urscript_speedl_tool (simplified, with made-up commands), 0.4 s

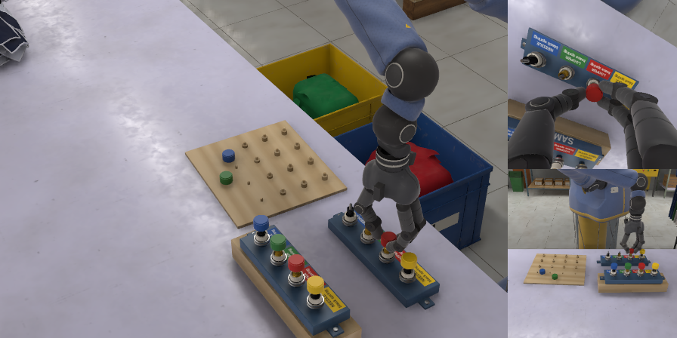R 209 1130 1200, 1 100 -1, 78 -1 -62, 18, tips 0 -21 176, 15 20 178, -15 19 178. Base. Camera 2124, -3 62 78, 100 4 0

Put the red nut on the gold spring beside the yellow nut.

speedl(in_tool([0.004, -0.001, 0.000, 0.00, 0.00, 1.80]), a=5)
rq_move(249)
set_thumb([0.000, 0.000, 0.000])
set_index([0.000, 0.000, 0.000])
set_middle([0.000, 0.000, 0.000])
set_base([0.000, 0.000, 0.000])
